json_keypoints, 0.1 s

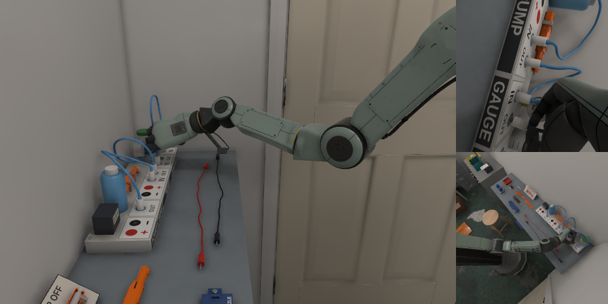R 867 12 70, 84 -28 -47, 31 95 1, 0, tips 22 45 129, 25 64 131, 8 53 80, -13 49 71. Base. Camera 106 768 467, 51 -77 -37, -84 -55 0
{"arm": {"points": [766.7, 45.5, 125.9, 864.3, 2.9, 69.6, 870.6, 21.9, 69.7], "thumb": [21.8, 45.0, 128.7], "index": [24.9, 64.1, 130.7], "middle": [8.4, 52.8, 79.8], "ring": [-13.4, 49.3, 71.1]}, "base": [0.0, 0.0, 0.000]}

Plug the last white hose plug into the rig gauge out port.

{"arm": {"points": [766.4, 45.8, 105.1, 863.3, 3.4, 47.5, 869.6, 22.4, 47.5], "thumb": [23.9, 59.5, 121.2], "index": [27.9, 50.6, 123.2], "middle": [8.3, 52.7, 80.3], "ring": [-13.4, 50.0, 70.9]}}
